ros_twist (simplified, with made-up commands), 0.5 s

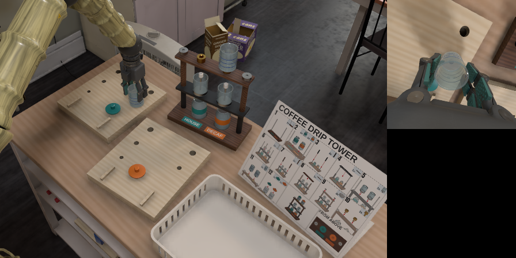R 845 -218 954, 0 0 -100, -24 -97 0, 57. Base. Camera -210 -840 2089, 63 22 -75, 35 -94 2

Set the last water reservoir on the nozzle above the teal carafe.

twist: {linear: {x: 0.000, y: -0.001, z: 0.030}, angular: {x: 0.00, y: 0.00, z: 0.00}}
gripper: {position: 0.044}
cmd_vel: {linear: {x: 0.000, y: 0.000}, angular: {z: 0.000}}
